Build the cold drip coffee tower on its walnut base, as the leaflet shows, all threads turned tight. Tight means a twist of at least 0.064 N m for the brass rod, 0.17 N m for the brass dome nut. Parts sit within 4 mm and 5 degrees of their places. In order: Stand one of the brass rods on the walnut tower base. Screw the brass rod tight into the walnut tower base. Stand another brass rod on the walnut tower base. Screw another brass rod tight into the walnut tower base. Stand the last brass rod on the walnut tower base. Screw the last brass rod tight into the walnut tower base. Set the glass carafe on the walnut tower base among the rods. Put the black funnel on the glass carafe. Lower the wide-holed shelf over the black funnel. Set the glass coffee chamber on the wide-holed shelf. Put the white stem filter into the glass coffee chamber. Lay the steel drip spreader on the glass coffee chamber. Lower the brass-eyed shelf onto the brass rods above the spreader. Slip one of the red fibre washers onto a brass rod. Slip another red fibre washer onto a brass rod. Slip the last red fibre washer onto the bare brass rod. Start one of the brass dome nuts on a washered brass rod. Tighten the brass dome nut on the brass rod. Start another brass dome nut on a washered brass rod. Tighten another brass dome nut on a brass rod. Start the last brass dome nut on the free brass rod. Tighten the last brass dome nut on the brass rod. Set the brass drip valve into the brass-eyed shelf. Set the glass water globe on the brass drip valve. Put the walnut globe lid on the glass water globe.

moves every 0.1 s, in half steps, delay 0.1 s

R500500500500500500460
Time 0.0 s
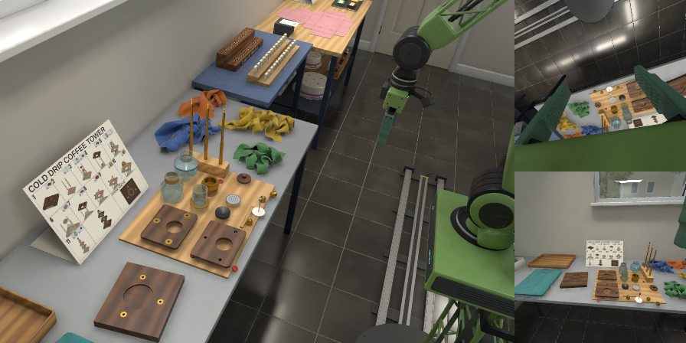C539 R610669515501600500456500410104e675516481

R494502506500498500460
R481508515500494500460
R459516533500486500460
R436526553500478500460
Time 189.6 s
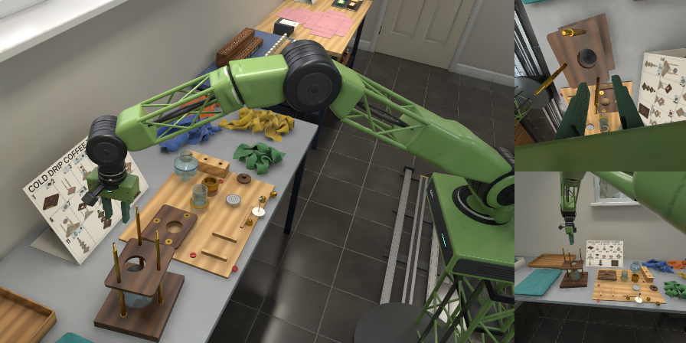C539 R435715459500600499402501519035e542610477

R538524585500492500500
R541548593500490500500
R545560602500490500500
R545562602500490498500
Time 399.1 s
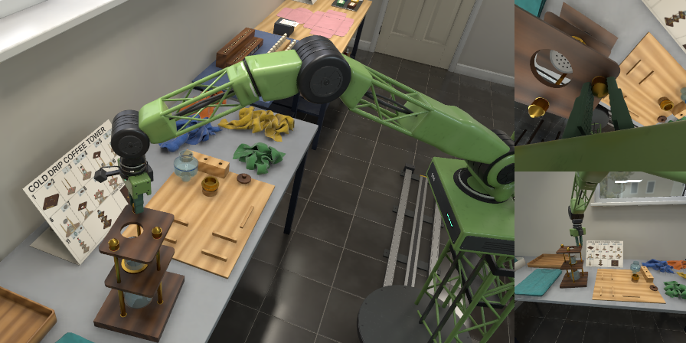C539 R444721472500600500452500588022e550615493

hold
R500498498500500500500
hold
R500498500500500500510
hold
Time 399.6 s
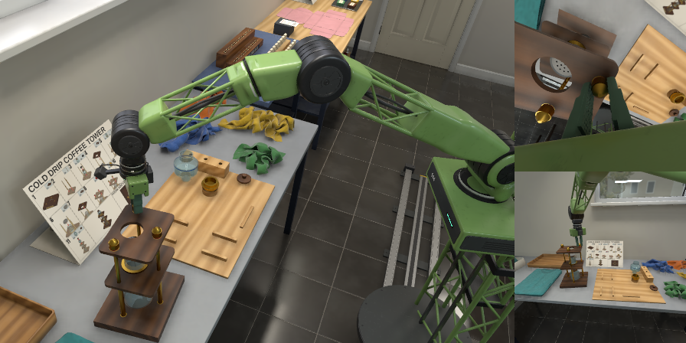C539 R444721472500600500459500591022e550615493

hold
hold
R500502500500494500500
R500500500500466500500
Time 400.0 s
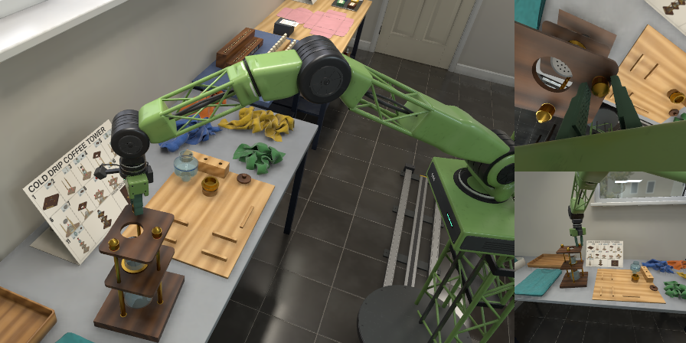C539 R444721472500600500459500591032e550615493

R500500500500436500500
R500500500500422500500
R500500500500420500500
R500500500500420500500
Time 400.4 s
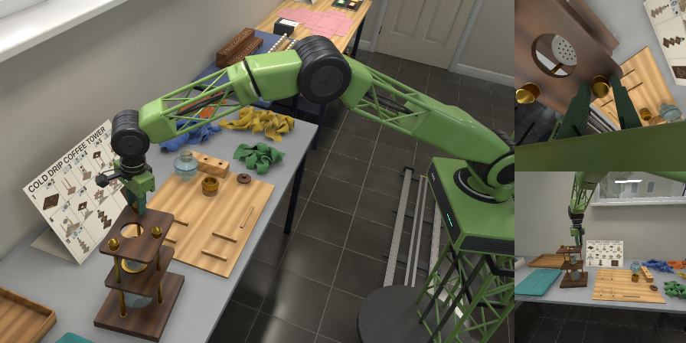C539 R444721472500600500427500568032e550615493

R500500500500420500500
R500500500500420500500
R500500500500418500500
R500500500500418500500
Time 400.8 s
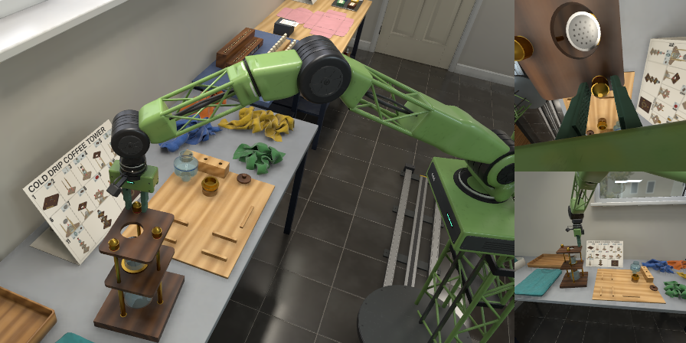C539 R444721472500600500400500506032e550615493

R500500500500420500500
R500500500500420500500
R500500500500420500500
R500500500500420500500
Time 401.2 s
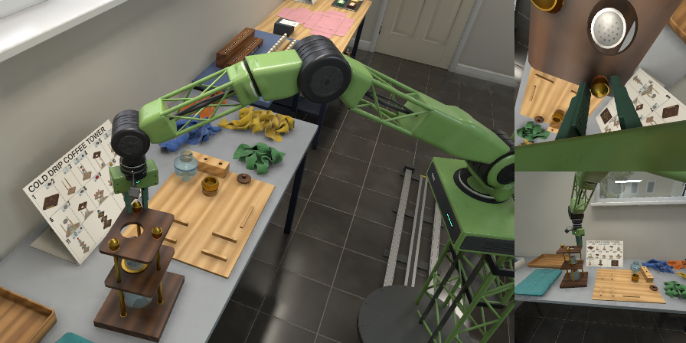C539 R444721472500600500415500448032e550615493

R500500500500420500500
R500500500500418500500
R500500500500418500500
R500500500500420500500
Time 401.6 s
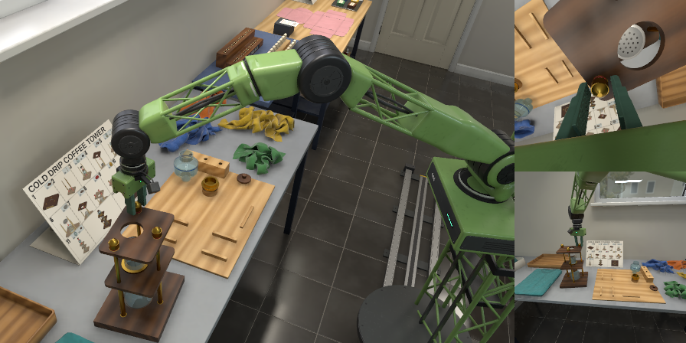C539 R444721472500600500460500408032e550615493

R500500500500420500500
R500500500500420500500
R500500500500420500500
R500500500500420500500
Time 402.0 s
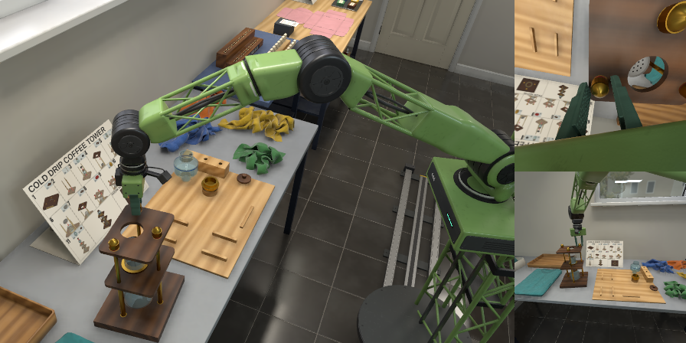C539 R444721472500600500512500401032e550615493

R500500500500418500500
R500500500502418500500
R500500500502420500500
R500500500500420500500
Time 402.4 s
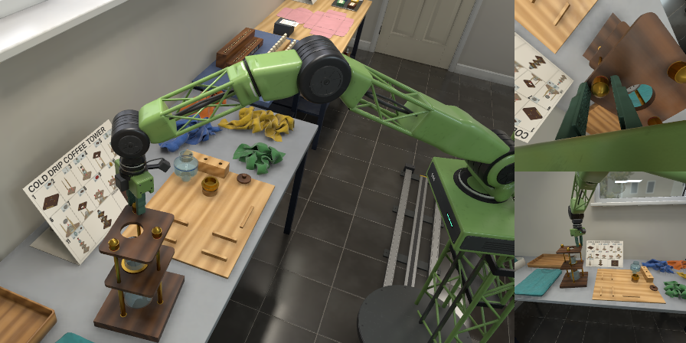C539 R444721472500600500573500431032e550615493

R500500500500420500500
R500500500500420500500
R500500500500420500500
R500500500500418500500
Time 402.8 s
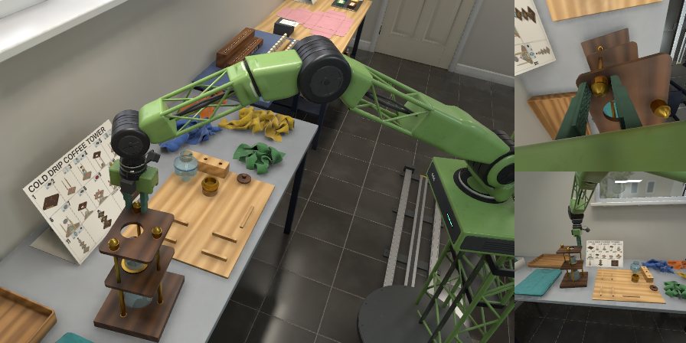C539 R444721471500600500599500485032e550615493

R500500500500418500500
R500500500500420500500
R500500500500420500500
R500500500500420500500
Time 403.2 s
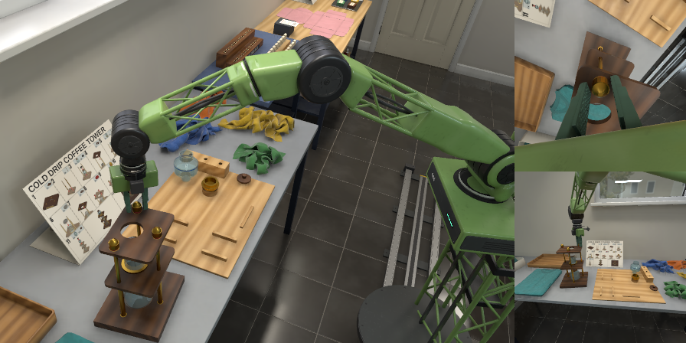C539 R444721472500600500590500545032e550615493

R500500500500420500500
R500500500500420500500
R500500500500424500500
R500498500500452500500
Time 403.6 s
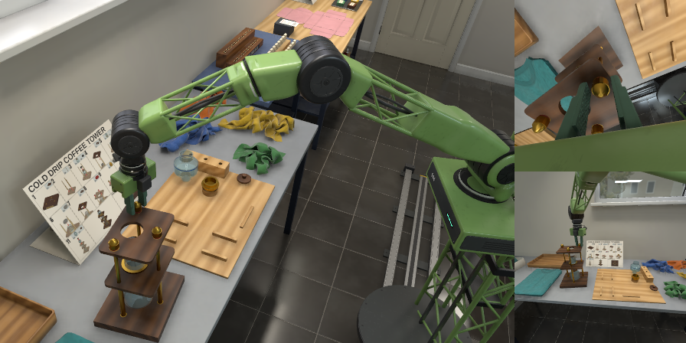C539 R444721472500600500555500584032e550615493

R500500500
hold
R500500500500500500468
hold
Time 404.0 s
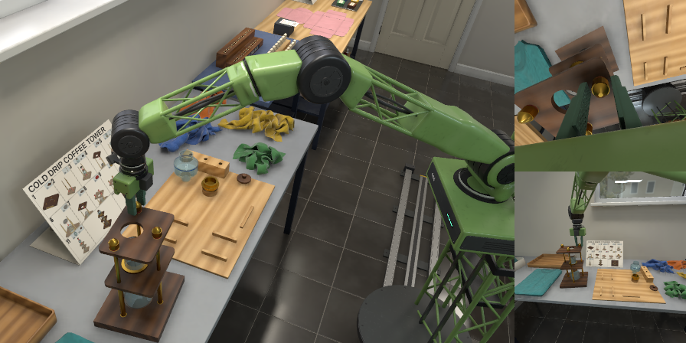C539 R444721472500600500536500593032e550615493

hold
hold
R500500500500506500500
R500500500500534500500
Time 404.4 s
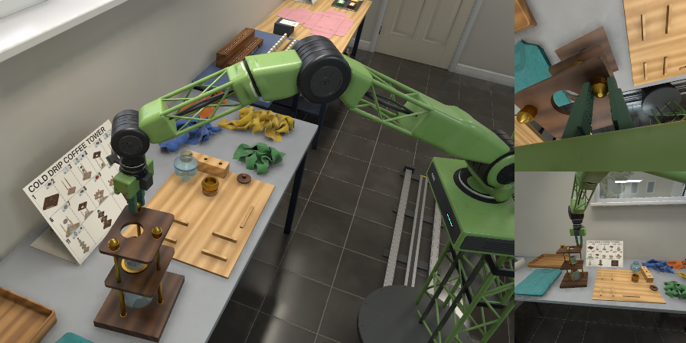C539 R444721472500600500535500594022e550615493

R500500500500564500500
R500500500500578500500
R500500500500582500500
R500500500500582500500
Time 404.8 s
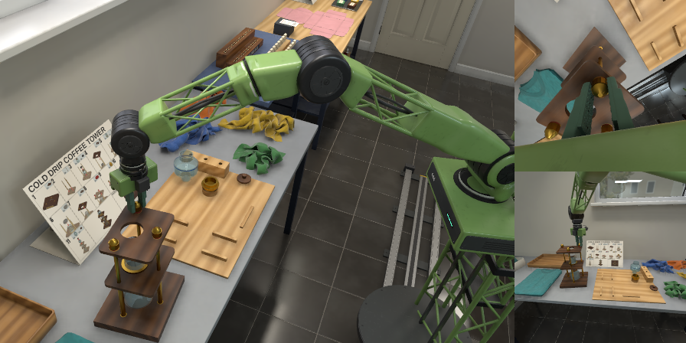C539 R444721472500600500574500567022e550615493

R500500498500580500500
R500500498500580500500
R500500500500580500500
R500500500500582500500
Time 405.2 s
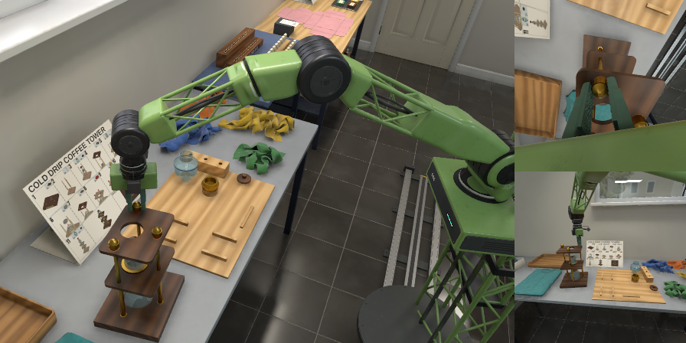C539 R444721472500600500599500512022e550615493

R500500500500582500500
R500500500500580500500
R500500500500580500500
R500500500500580500500
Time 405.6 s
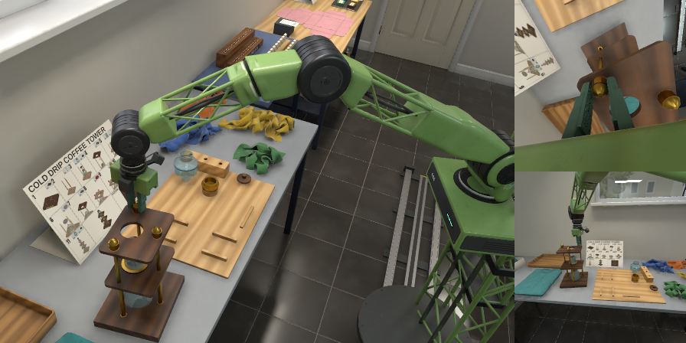C539 R444721472500600500588500453022e550615493

R500500498500580500500
R500500498500582500500
R500500500500582500500
R500500500500580500500
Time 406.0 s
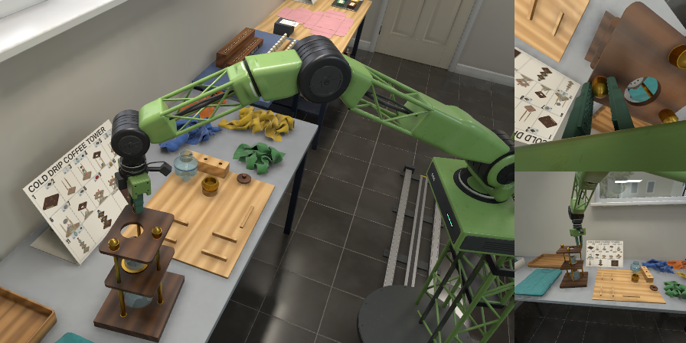C539 R444721472500600500545500411022e550615493

R500500500500580500500
R500500500500582500500
R500500500500582500500
R500500500500580500500
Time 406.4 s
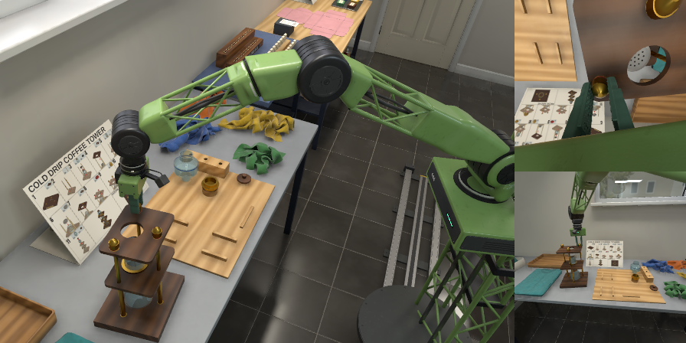C539 R444721472500600500485500401022e550615493

R500500498500580500500
R500500498500580500500
R500500500500580500500
R500500500500582500500
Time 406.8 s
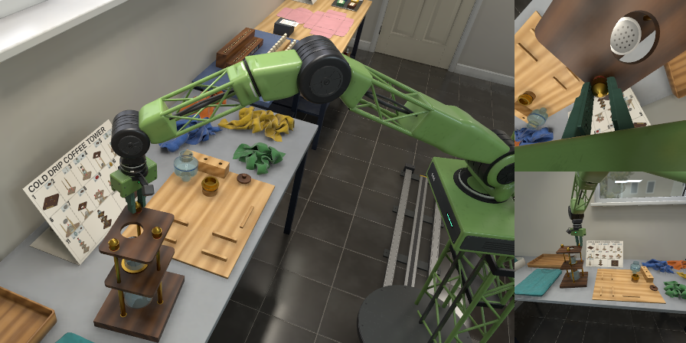C539 R444721472500600500432500427022e550615493

R500500500500582500500
R500500500500580500500
R500500498500580500500
R500500498500580500500
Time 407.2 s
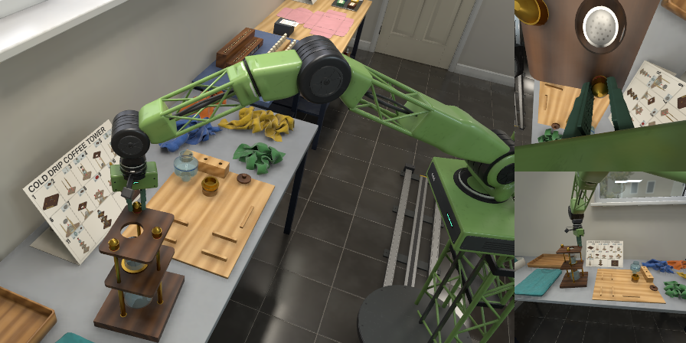C539 R444721472500600500402500479022e550615493

R500500500500582500500
R500500500500582500500
R500500500500580500500
R500500498500580500500
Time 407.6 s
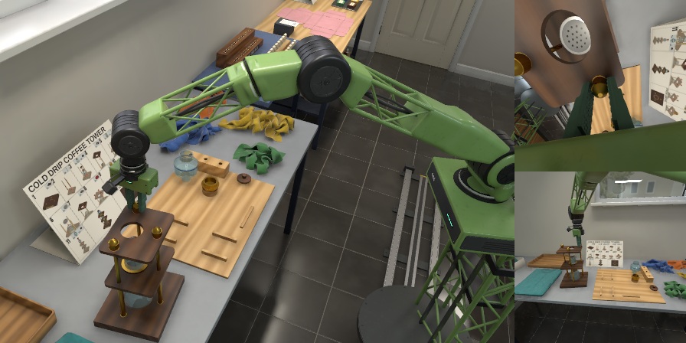C539 R444721472500600500408500540022e550615493

R500500498500580500500
R500500500500580500500
R500500500500576500500
R500500500500548500500
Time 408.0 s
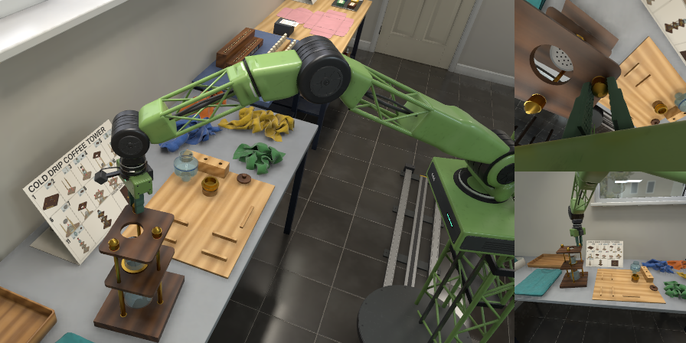C539 R444721472500600500447500585022e550615493

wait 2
R500500498500500500500
hold
R500500500500500500510
hold
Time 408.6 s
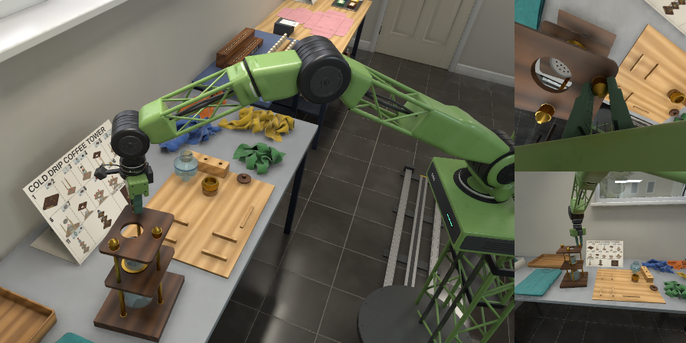C539 R444721472500600500459500591022e550615493

hold
hold
R500500500500494500500
R500500500500466500500
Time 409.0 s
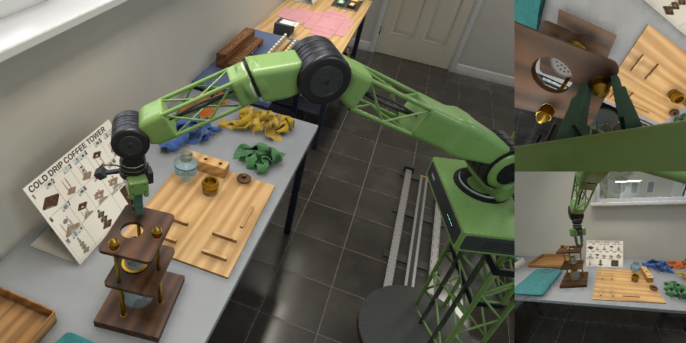C539 R444721472500600500459500591032e550615493

R500500500500436500500
R500500500500422500500
R500500500500420500500
R500500500500420500500
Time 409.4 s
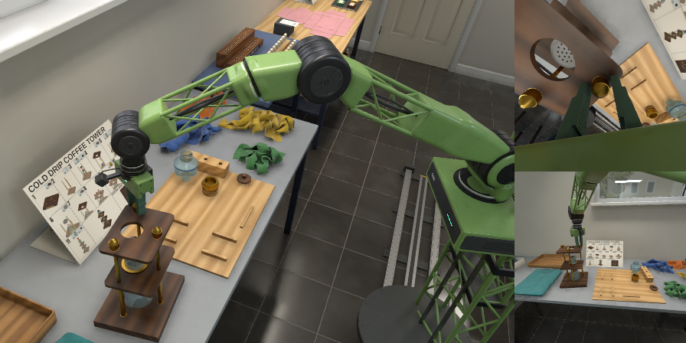C539 R444721472500600500427500568032e550615493

R500500500500420500500
R500500500500418500500
R500500500500418500500
R500500500500420500500
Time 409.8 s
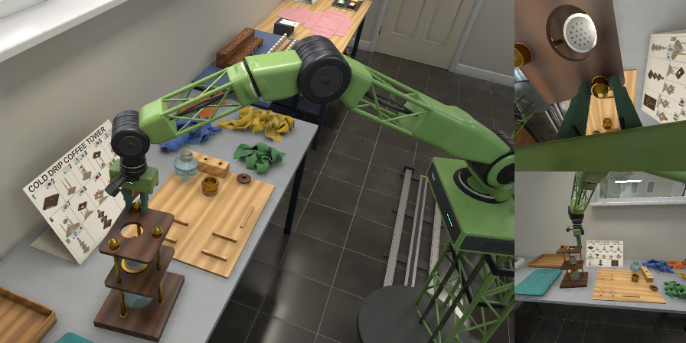C539 R444721472500600500401500514032e550615493

R500500500500420500500
R500500500500420500500
R500500500500420500500
R500500500500420500500
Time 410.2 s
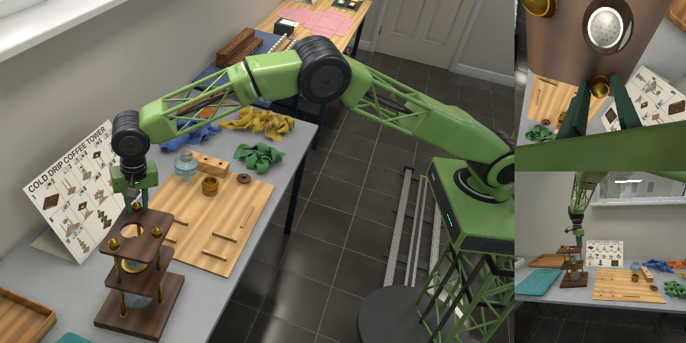C539 R444721472500600500408500461032e550615493

R500500500500418500500
R500500500500418500500
R500500500500420500500
R500500500500420500500
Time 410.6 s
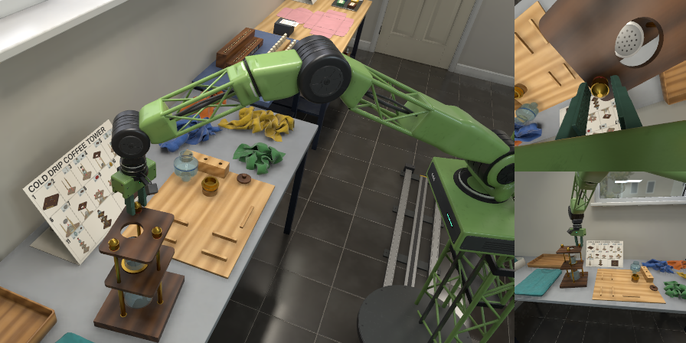C539 R444721472500600500454500411032e550615493

R500500500500420500500
R500500500500420500500
R500500500500420500500
R500500500500418500500
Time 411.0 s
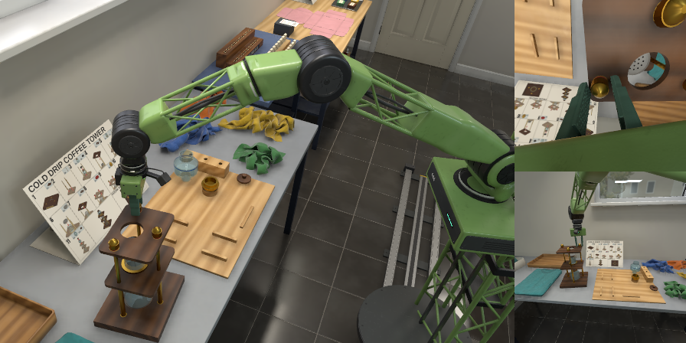C539 R444721472500600500505500400032e550615493

R500500500502418500500
R500500500502420500500
R500500500500420500500
R500500500500420500500
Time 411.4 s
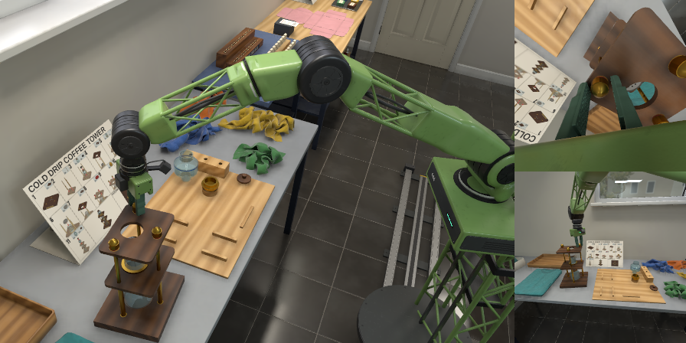C539 R444721472500600500561500421032e550615493

R500500500500420500500
R500500500500420500500
R500500502500418500500
R500500500500418500500
